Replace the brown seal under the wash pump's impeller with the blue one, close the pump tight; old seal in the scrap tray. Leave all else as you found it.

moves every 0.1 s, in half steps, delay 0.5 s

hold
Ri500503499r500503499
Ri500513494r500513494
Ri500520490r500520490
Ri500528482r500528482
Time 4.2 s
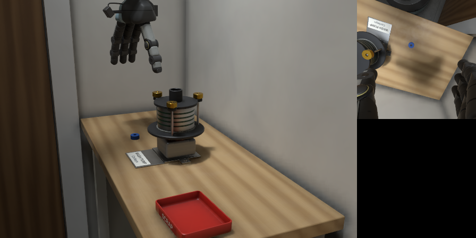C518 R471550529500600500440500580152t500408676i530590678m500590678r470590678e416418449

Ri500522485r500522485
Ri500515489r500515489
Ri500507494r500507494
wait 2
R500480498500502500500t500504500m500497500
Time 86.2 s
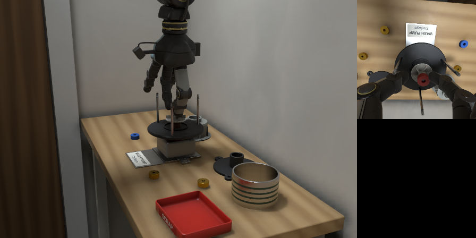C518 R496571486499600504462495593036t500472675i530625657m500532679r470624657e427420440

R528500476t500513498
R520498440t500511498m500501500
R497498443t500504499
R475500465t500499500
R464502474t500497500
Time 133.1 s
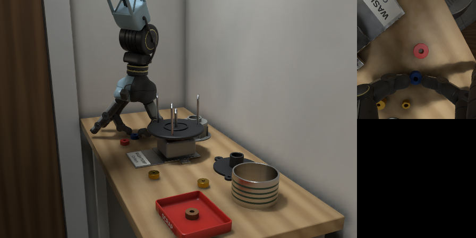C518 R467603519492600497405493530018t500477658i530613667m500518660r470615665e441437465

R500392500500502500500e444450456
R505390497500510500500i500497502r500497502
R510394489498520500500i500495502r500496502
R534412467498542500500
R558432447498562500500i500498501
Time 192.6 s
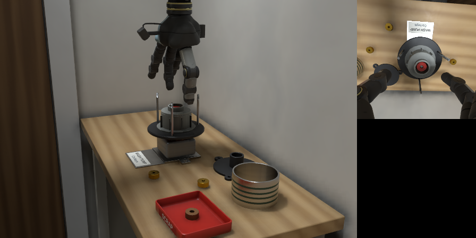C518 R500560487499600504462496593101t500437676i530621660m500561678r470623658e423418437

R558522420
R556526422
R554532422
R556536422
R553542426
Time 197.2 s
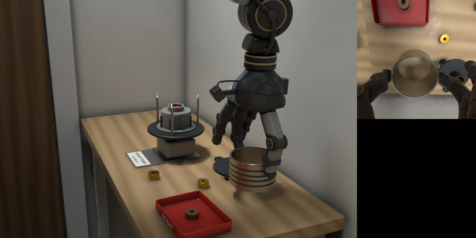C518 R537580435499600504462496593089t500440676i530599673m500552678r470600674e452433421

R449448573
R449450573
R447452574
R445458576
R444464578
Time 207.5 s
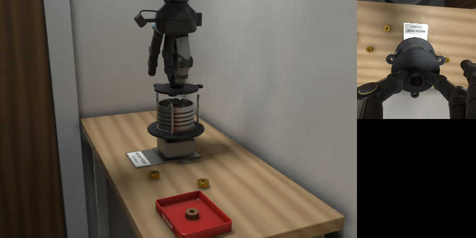C518 R498553490499600503463496593027t500473675i530595677m500524677r470594677e420416436

R500516500
R500514500
R500512500
R500514500
R500516500
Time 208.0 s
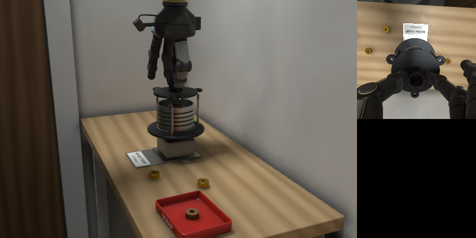C518 R497556490499600503464497593027t500473675i530595677m500524677r470594677e421417437

R500518500
hold
hold
R498502500
hold
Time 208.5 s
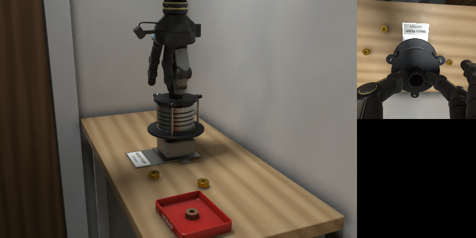C518 R497561490499600503464496593027t500473675i530595677m500524677r470594677e423418438

Rt500514495m500479492
R500504500t500505499m500492498
Rt500499500m500500501
R500504500m500501500
Rt500499500
Rt500499500m500500499
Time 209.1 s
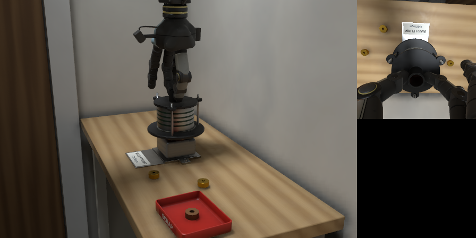C518 R497562490499600503464496593027t500473675i530595677m500524677r470594677e424418438

Rt500497500m500502500
Rt500493500i500510495m500507500r500510495
Rt500493500i500517491m500507500r500519490
Rt500496500i500521487m500505500r500523486
R500496500i500518487
R500472498500496500500i500513490r500512491
R499446494500488500500i500509493r500508493
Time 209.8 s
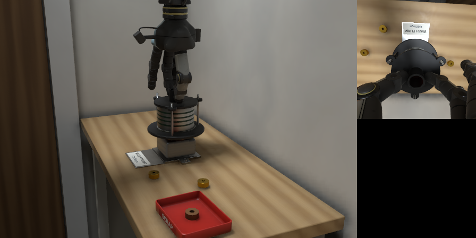C518 R497563490499600503464496593032t500471676i530595677m500526678r470594677e424419439

R490438474498472500500
R484454451498460500500t500501500i500502498m500499500r500503497
R481498434498454500500t500505500m500496500r500502498
R478540427498452500500
R479566432498452500500t500501500m500500501
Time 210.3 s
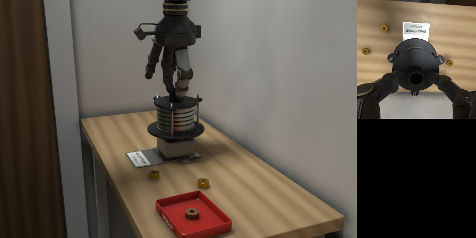C518 R497559490499600503461496592044t500465676i530621660m500532678r470620661e423418438

R478572436498452500500t500504499i500501499m500493499r500498502
R480576440498452500500t500501500i500503498m500499500r500501500
R481578442498452498500t500504499i500502498m500494498r500500501
R483580446498454498500t500511497i500499501m500485495r500494505
R484580451500454498500t500501500i500502499m500499500r500499500
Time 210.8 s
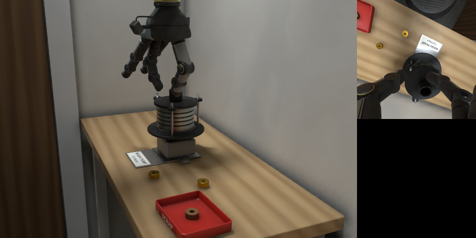C518 R492557475499600501429498570037t500469676i530622659m500529678r470624657e416414430

R488574462500462498500t500498501m500505502r500502498e547522498
R490562474500472498500r500503497
R494536489498484500500r500503497
Rr500503497
Rr500507494
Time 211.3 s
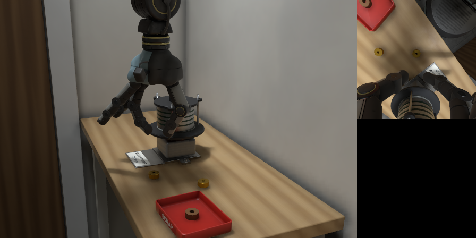C518 R488577460499600500407500536027t500472675i530623658m500523676r470623658e424417426

Ri500501499
hold
hold
R500522500i500502498
R500544500
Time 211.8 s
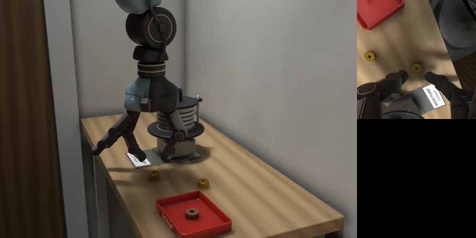C518 R486590454500600500401500514033t500471675i530624658m500527678r470617663e433421426

R500550502
R500540502
R498524500
hold
R500500500502500498500
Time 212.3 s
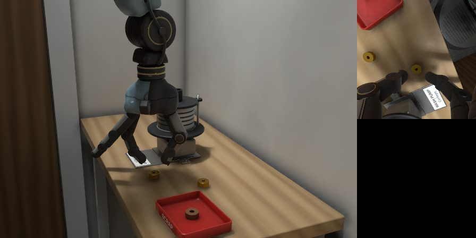C518 R486591454500600500401500514033t500471675i530623658m500527678r470624658e435422427

Rt500503500i500502498m500497500
R500500500500500500500t500504500m500496500
hold
Rt500504500m500496500
Rt500504500m500496500
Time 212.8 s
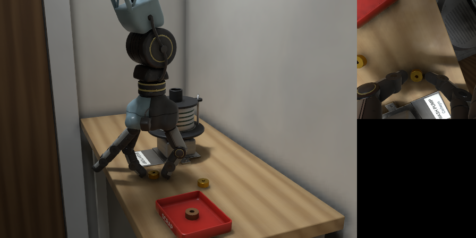C518 R486600454500600499401500514033t500471675i530623659m500527678r470624658e442426430

Rt500504500m500496500
Rt500499500m500496500
Rt500501500i500502498m500497499
Rt500504498i500499501m500492497r500498502
Rt500508497i500495504m500489496r500493506
Ri500492506r500490508
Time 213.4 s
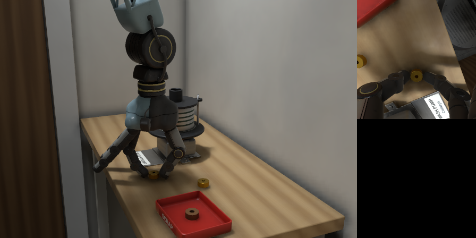C518 R486600454500600500401500514023t500476676i530622659m500522678r470624658e442426429

Ri500491507r500490508
Rt500507498i500492506r500492506
Ri500492505r500493505
hold
R500484500i500495503
R500458500i500493504r500498501
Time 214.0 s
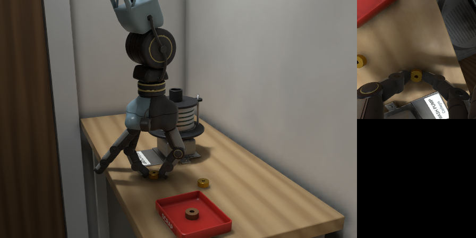C518 R486600455500600500401500514020t500477675i530617664m500521677r470618663e442426429

R503432505
R506414513r500498501
R512408524i500497501r500496502
R515410533
R518414537i500497501r500495502
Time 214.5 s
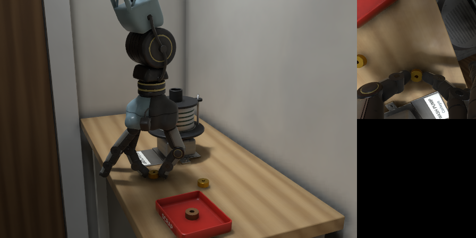C518 R486599455500600500401500514020t500477675i530606671m500521677r470609670e441426429

R521416542i500496502r500495502
R525418547r500495502
R524422549i500497501r500494503
R524436549
R521460544
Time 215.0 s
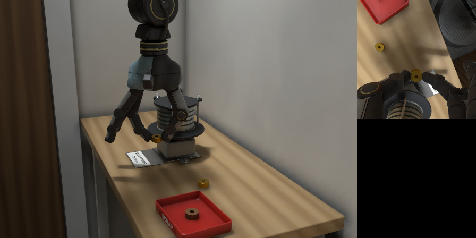C518 R488577459501600500401501514020t500477675i530599675m500521677r470604672e424417424

R515482531
R508496513
hold
hold
R499514496
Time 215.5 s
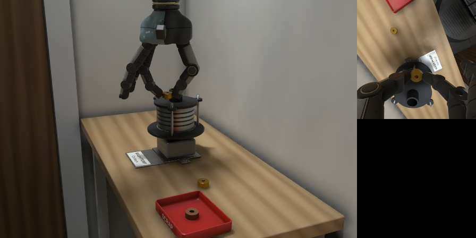C518 R493557470501600500401501514020t500477675i530595676m500521677r470597675e416413425

R499526494
R499532496
R500528498
R498522500
R500516500
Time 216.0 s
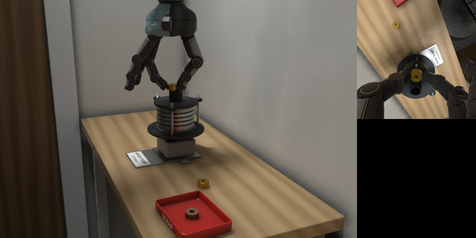C518 R496553476500600500401500514020t500477675i530594676m500521677r470595676e417414426

R500514500
R500512500
R500508500
hold
hold
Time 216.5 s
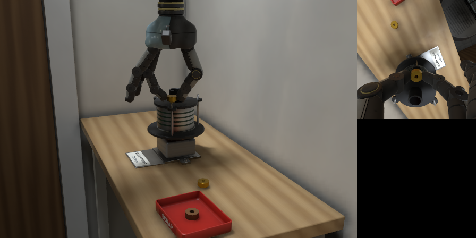C518 R496560475500600500401500514020t500477675i530594676m500521677r470595676e422416427

Rt500505499m500492498
R500498500t500502499m500497499
R500496500t500499500m500501500
R499496504
R496498522501500504500t500499500
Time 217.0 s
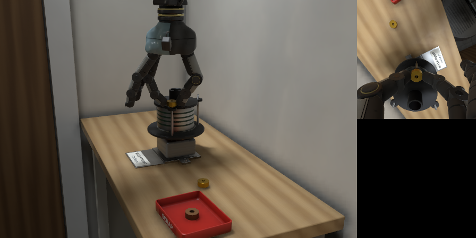C518 R496563475500600500401500514020t500477675i530594676m500521677r470595676e423416427

R492500537501500508500t500499500m500501500
R487502530t500498500m500502500
R484500510i500502499m500503500r500502499
R481498481t500498500i500515492r500516492
R480500460i500520489m500502500r500517491
R477502445500500502500t500501500i500518489r500515491
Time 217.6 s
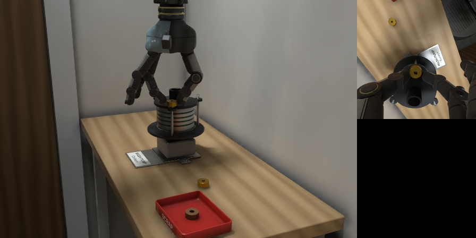C518 R495562478498600501401498514023t500475675i530594676m500522678r470595676e424417428

R477504441r500505496
R512504462t500514497i500504497r500505496
R557502489t500513497e538516504
R561502514t500506498i500503498
R537500536t500500501i500505496r500515488
